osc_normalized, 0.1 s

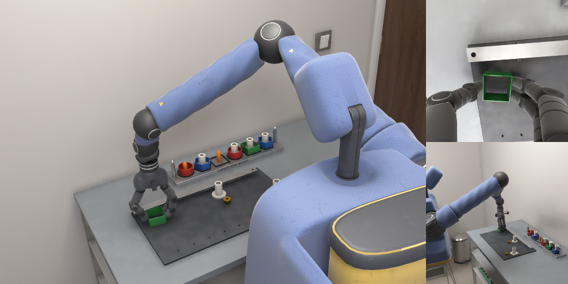R 681 264 846, 0 1 -100, -2 -100 -1, 51, tips 0 -38 176, 15 36 178, -15 36 178. Base. Camera -563 487 1822, 82 -29 -50, -36 -93 -6

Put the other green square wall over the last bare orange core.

[0.038, -0.049, 0.058, -0.001, -0.001, -0.042, 0.52, 0.000, 0.000, 0.000, 0.000, 0.000, 0.000, 0.000, 0.000, 0.000, 0.000, 0.000, 0.000]
